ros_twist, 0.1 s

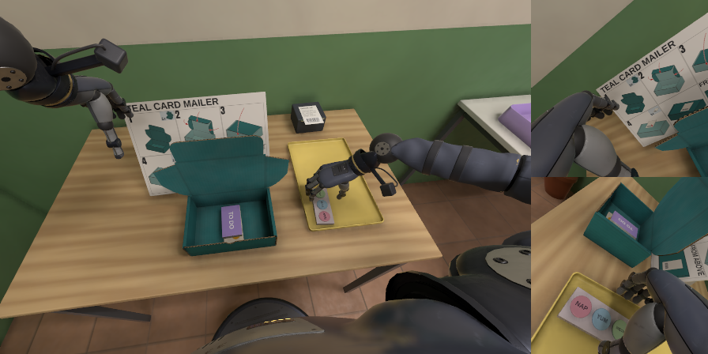R 407 -284 845, 1 0 -100, 23 97 0, 71, tips 15 4 124, 21 89 125, 4 90 126, -13 90 122, -28 92 108. L 507 175 1125, 0 0 -100, -100 0 0, 96, tips 15 12 123, 21 -106 124, 4 -106 125, -13 -107 122, -28 -104 102. Base. Head -15 54. Camera 121 -18 1413, 57 -15 -81, -25 -97 0

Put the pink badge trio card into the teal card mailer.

right_twist: {linear: {x: 0.002, y: 0.004, z: -0.113}, angular: {x: 0.02, y: 0.08, z: 0.00}}
right_gripper: {position: 0.071}
right_thumb: {thumb_x: 0.000, thumb_y: 0.000, thumb_z: 0.000}
right_index: {index_x: 0.000, index_y: 0.000, index_z: 0.000}
right_middle: {middle_x: 0.000, middle_y: 0.000, middle_z: 0.000}
right_ring: {ring_x: 0.000, ring_y: 0.000, ring_z: 0.000}
right_little: {little_x: 0.000, little_y: 0.000, little_z: 0.000}
left_twist: {linear: {x: 0.000, y: 0.000, z: 0.000}, angular: {x: 0.00, y: 0.00, z: 0.00}}
left_gripper: {position: 0.096}
left_thumb: {thumb_x: 0.000, thumb_y: 0.000, thumb_z: 0.000}
left_index: {index_x: 0.000, index_y: 0.000, index_z: 0.000}
left_middle: {middle_x: 0.000, middle_y: 0.000, middle_z: 0.000}
left_ring: {ring_x: 0.000, ring_y: 0.000, ring_z: 0.000}
left_little: {little_x: 0.000, little_y: 0.000, little_z: 0.000}
cmd_vel: {linear: {x: 0.000, y: 0.000}, angular: {z: 0.00}}
head: {pan: 0.00, tilt: 0.00}
